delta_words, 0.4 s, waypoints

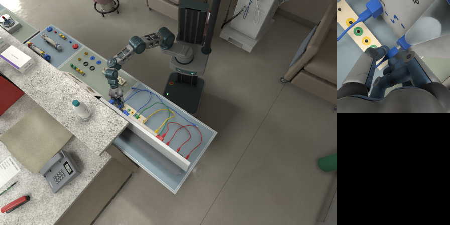R -431 1375 696, 3 87 -49, -87 27 42, 3, tips 0 -27 165, -17 0 124, 0 -5 143, 23 0 95. Base. Camera 2247, -3 91 41, 100 3 0

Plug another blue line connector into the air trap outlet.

R left 4 near 6 tipaway 0 close 3t500515495i496500497m500486487r501500504 B500500500
